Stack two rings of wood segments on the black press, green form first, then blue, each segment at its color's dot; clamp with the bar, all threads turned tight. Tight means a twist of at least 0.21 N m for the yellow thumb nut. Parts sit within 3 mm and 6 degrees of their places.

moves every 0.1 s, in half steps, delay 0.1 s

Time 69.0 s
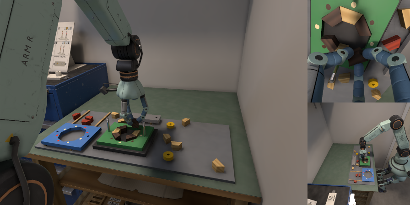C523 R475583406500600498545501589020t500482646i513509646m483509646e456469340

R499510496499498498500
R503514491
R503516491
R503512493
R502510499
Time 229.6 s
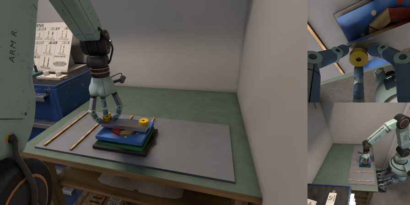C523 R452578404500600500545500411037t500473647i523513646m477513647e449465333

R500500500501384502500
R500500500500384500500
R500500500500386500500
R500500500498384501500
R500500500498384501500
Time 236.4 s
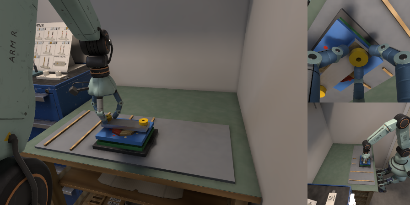C523 R452578404500600500494500600037t500473647i523513647m477513646e449465334

R500500500501396502500t500505500i495497500m504498500
R500500500501436502500t500501499i498499499m502499499
R500500500500478500500t500507497i491495496m509495496
Rt500513494i484490491m516491491
Rt500517492i480487488m521488488
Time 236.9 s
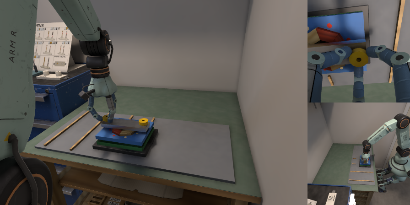C523 R452578404500600500439500579027t500478646i518511646m481510646e449464333

R500498500500506500500t500513494i485490491m516491491
R500498500500534500500t500510496i487492494m513493494
R500498500500562500500
R500498500499566498500t500511495i485493493m513491493
R500498500499556498500t500514494i481494491m513487492
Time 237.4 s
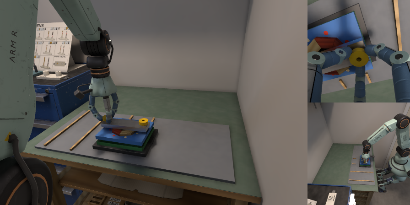C523 R453578404500600500465500594026t500479646i521507646m485513645e449465333

R500498500500544500500t500515493i477495489m513483491
R500498500500536500500t500516493i476498489m513480490
R500498500500530500500i476500489m512478489
R503498501500522500500i475502489m511476489
R503498501500512500500
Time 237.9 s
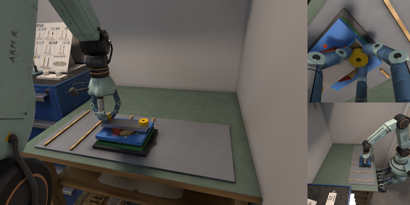C523 R452578404500600500500500600026t500479646i520504645m486516645e449465334

Ri474503489m511476489
hold
hold
R500500500500536500500
R500500500500568500500
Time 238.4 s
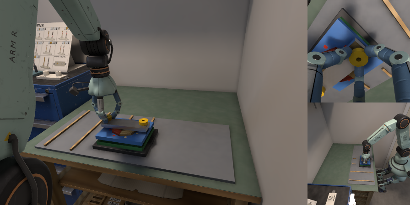C523 R453578404500600500507500600025t500479646i519508646m483511646e449465334

R500498500502568499500
R500498500502558499500
R500500500500548500500t501516492i474500488m512479489
R502500499500538500500t501516492i475501489m513477488
R503500498500530500500
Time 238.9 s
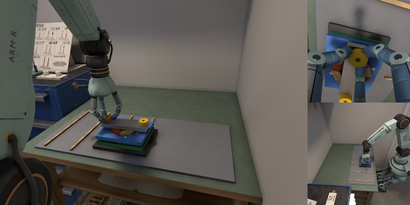C523 R452578405500600500557500582025t500479646i516510645m483513646e449465334

R501500497500524500500i481495490
R500500500500514500500i480493490m516485489
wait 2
Rt500513495i485494493m513489493
Rt500504498i494498498m504496498
Rt500499500i501501500m499500500
R500500500t500497500i502502500m497501500
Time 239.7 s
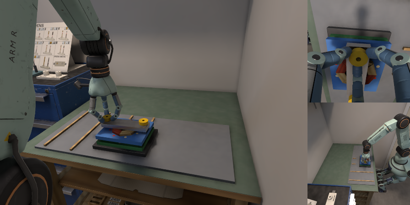C523 R453578404500600500567500574027t500478646i518512646m480508646e449465333

Rt500495500i503503500m495502500
Rt500494500i506503500m495504500
hold
Rt500498500i504500500m499503500
Rm500502500
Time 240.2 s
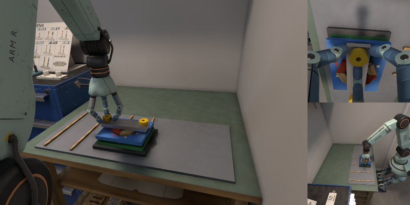C523 R453578404500600500568500574041t500471646i524515646m475512646e449465333

hold
hold
R508476497500482500500
R518454495500458500500
R530454492500432500500
R538470489500412500500
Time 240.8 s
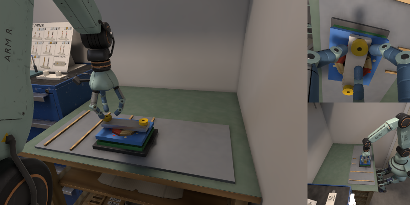C523 R455571403500600500550499587041t500471646i525514646m475514646e449463330

R541480489500402500500
R541484489500400500500
R543488488500398500500
R542492487500400500500
R542496487499402498500
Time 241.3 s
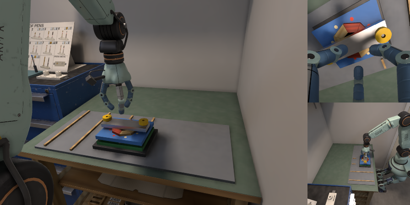C523 R467566400500600501460499592041t500471646i525514646m475514646e451461326

R543498488499400498500
R543500488500398500500
R543502488500398500500
R542508487500400500500
R540516488500404500500
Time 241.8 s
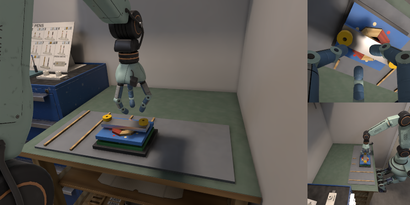C523 R479566397500600501402500521041t500471646i525514646m475514646e452461325

R532524491502420499500
R524528493502442499500
R514520496501470497500
R503508498499490498500
hold
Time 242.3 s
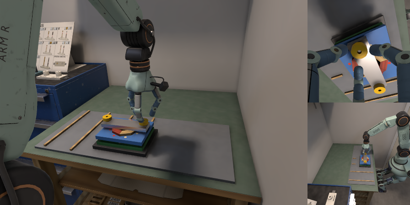C523 R485572395500600501406500467041t500471646i525514646m475514646e455463327

hold
R499512498
R498522497i501500500
R497524499t500503499i496498499m504498499
R498520501t500504500i497498500m503498500
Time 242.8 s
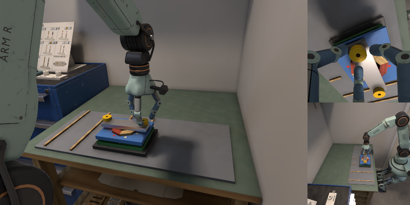C523 R485575394500600500406500466041t500471646i525514646m475514646e455463328

R500514500t500503500i499500500m501500500
Rt500503499i496498499m504498499
Rt500503501i498499501m503499501
Rt500503501
Rt500498501i498499501m503499501
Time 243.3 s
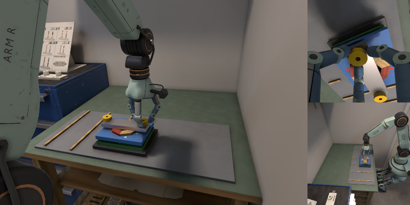C523 R485577394500600500406500467032t500476647i521512646m480512646e456464330

Ri496498500m504498500
R500502500500508500500t500504499i498499499m503498499
R500502500500548500500t500509497i494497497m507496496
R500500500500590500500t500511496i491494495m510494494
R500500500500610500500i491495496m509493495
R499500498500614500500t500508497i491498496m506492496
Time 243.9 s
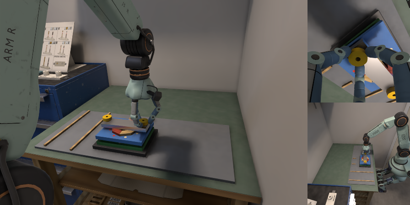C523 R485578394500600501400500502027t500477646i519509646m484513646e456464330

R499500498498616501500t500509497i488499496m506489496
R500498500498608501500t500510496i487500495m507487495
R503498501499566498500t500509497i491501497m504485496
Rt500510496i490500497m504483495
R502500499500504500500t500511495i489499496m505481494
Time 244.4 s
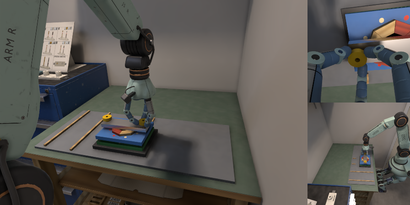C523 R485578394500600500441500581025t500478646i517508645m486516645e456464330

Rt500512495i489499496m504481494
Rt500509497i492499497m506488496
Rt500503499i497500499m501495499
Rt500499500i501500500m499501500
Rt500497500i503502500m497501500
Rt500496500i503502500m496501500
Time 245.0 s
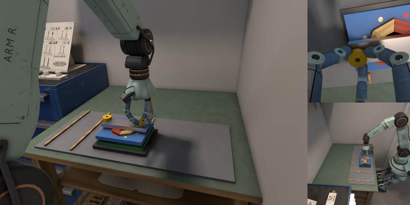C523 R485578394500600500442500582027t500477647i518509645m486517646e456464330

hold
Rt500499500
Ri501501500m497499500
Rt500505500i498500501m499492501
R500498500m500493501
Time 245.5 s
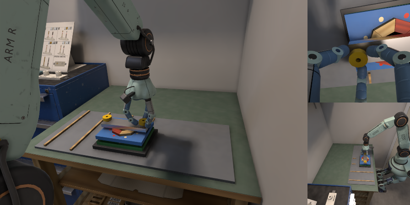C523 R485578394500600500442500582034t500474647i521511645m481517646e456464330

Rt500505500i498499501
Rt500502500i497498501m499499500
Rt500505498i496497498m506495497
Rt500508496i491495495m511492494
Rt500512494i487492492m516490491
Ri487493493m515491492
Ri488493494m515491493
hold
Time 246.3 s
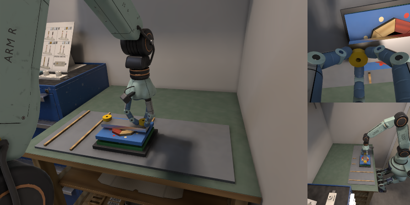C523 R485578394500600500442500582026t500479646i517510645m482512646e456464330

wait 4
R499498498
hold
hold
R497498499500534500500
R498498501500566500500t500512495i487493493m516491492
R499498498500568500500t500514494i484493492m517488490
R499498498500558500500t500516493i480495490m516484489
R500498500500544500500i479496490m516480488
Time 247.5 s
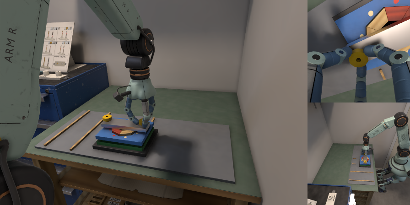C523 R485577394500600500475500597025t500480646i519506645m485516646e456464330

R500498500500536500500t500515493i479498490m515478488
R500498500500528500500i478500490m514477488
R500498500500522500500
R500498500500514500500i478501490m513475488
hold
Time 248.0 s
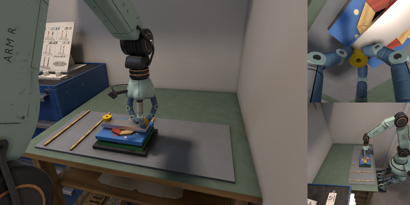C523 R485578394500600500506500600025t500480646i518505645m486517646e456464330

Ri477502490m512474488
hold
R502498499500506500500i477503491m513474488
R502498499500534500500
R502498499500564500500i478503490m513474487
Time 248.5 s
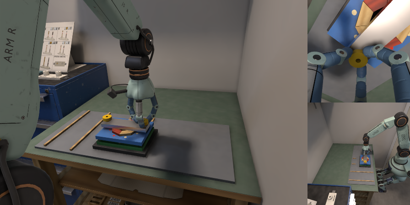C523 R485578394500600500509500600025t500480646i517506645m484516646e456464330

R502498499500568500500
R502498499500558500500i477504491m513472487
R501498497500546500500
R502498496500540500500
R502498496500532500500
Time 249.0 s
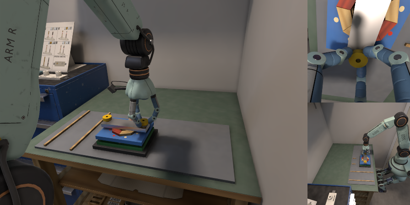C523 R485577395500600500557500582025t500480646i517507645m483516646e456464330

R501498497500524500500
R501498497500514500500
hold
hold
Rt500511495i483500493m513480490
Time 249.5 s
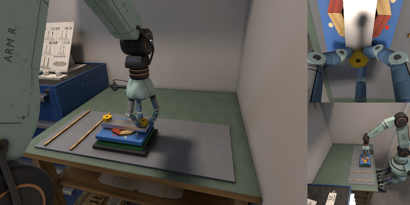C523 R485577395500600500570500572025t500480646i517507645m483516646e456464330

Rt500504498i494500498m504494497
Rt500499500i501501500m499500500
Rt500497500i502502500m497501500
Rt500495500i503503500m495501500
Rt500493500i505507500m493500500
Ri506508500m493498500
Rt500497501i504505501m496497501
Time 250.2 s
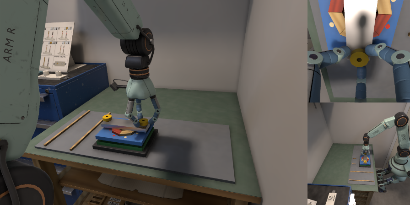C523 R485577394500600500571500571035t500475646i522509646m479518646e456464330

Ri501502501
Rm500499500
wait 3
Rt500499500
R502502499
hold
R500500500
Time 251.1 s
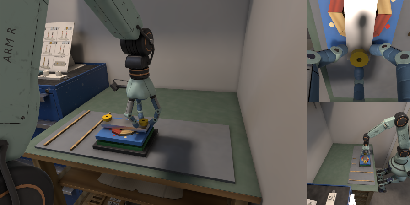C523 R485577394500600500571500571042t500471647i525514647m475515647e456464330

hold
hold
R498474497
R497446492t500495500i505503500m495502500
R496424486t500491500i508505500m492504500
R495416482i507504500
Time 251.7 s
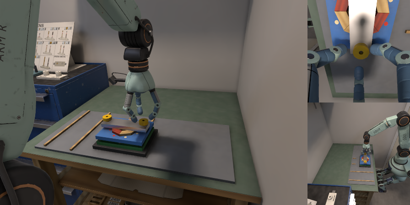C523 R484570393500600500571500571047t500468647i527516647m473516647e454462326

R495426482
R497446485
R500472493
hold
hold
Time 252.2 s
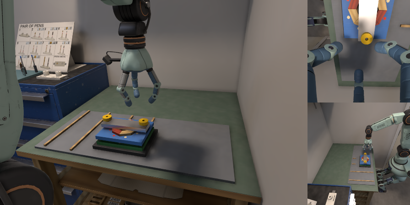C523 R484555389500600501571499571060t500462647i533519647m467519647e450458316

hold
hold
hold
hold
hold
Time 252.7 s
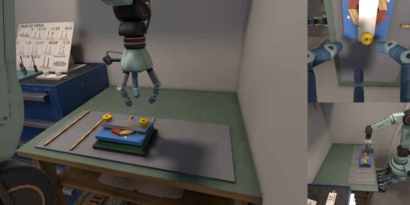C523 R484555389500600500571500571060t500462647i533519647m467519647e450458316

hold
hold
hold
hold
hold
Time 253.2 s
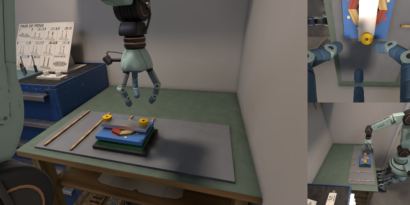C523 R484555389500600500571500571060t500462647i533519647m467519647e450458316

done
